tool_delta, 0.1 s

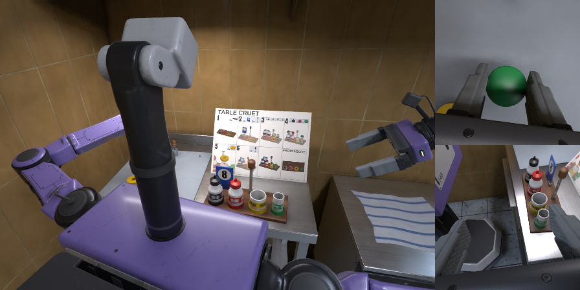R 321 307 476, -81 53 25, 24 -11 97, 94. L -282 520 900, 14 90 40, 94 0 -33, 45. Base. Camera 648, -2 48 87, 100 3 0

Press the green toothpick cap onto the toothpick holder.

R500500500 L509554455496499510490 B500500500
